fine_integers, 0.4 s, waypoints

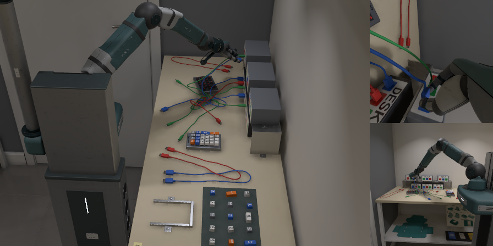R 580 -562 147, 1 -78 -63, 100 0 3, 7, tips 16 32 124, 15 62 126, 7 46 63. Base. Camera -1308 -425 1184, 80 4 -60, 6 -100 0
58010,-56167,14723,16970,16676,-7813,693,1577,3167,12443,1528,6168,12568,697,4551,6254,0,0,0

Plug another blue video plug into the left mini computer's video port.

57961,-56456,14733,16949,16627,-7868,0,1674,4212,12180,1664,5081,12249,694,4557,6251,-8,0,-1
